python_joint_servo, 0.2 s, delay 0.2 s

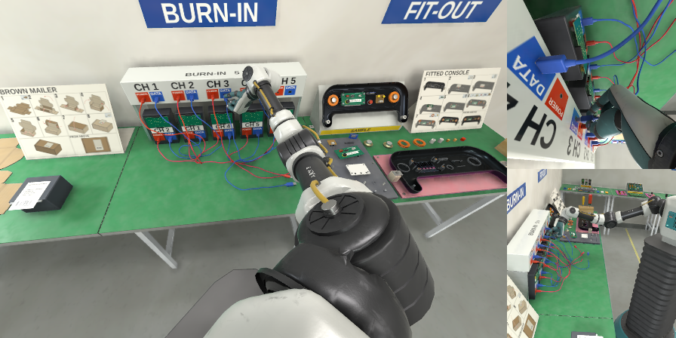R joints 44 45 57 63 -69 157, 632 -573 235, 99 10 -11, -13 22 -97, 0, tips 10 36 124, 16 56 126, 7 45 63, -10 43 56, -22 42 51. Torso joints 370. Base. Head -49 49. Camera 52 -64 688, 42 -49 -76, -75 -66 2
arm.servo_j([0.770, 0.778, 1.002, 1.105, -1.211, 2.736])
arm.gripper.move(0.000)
arm.move_thumb(0.010, 0.036, 0.124)
arm.move_index(0.016, 0.056, 0.126)
arm.move_middle(0.007, 0.045, 0.063)
arm.move_ring(-0.010, 0.043, 0.056)
arm.move_little(-0.022, 0.042, 0.051)
torso.move(0.370)
base.move(0.000, 0.000, 0.000)
head.move(-0.851, 0.848)

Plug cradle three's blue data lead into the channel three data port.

arm.servo_j([0.769, 0.777, 1.003, 1.103, -1.204, 2.732])
arm.move_thumb(0.017, 0.058, 0.115)
arm.move_index(0.021, 0.030, 0.114)
arm.move_ring(-0.011, 0.043, 0.056)
arm.move_little(-0.021, 0.041, 0.052)
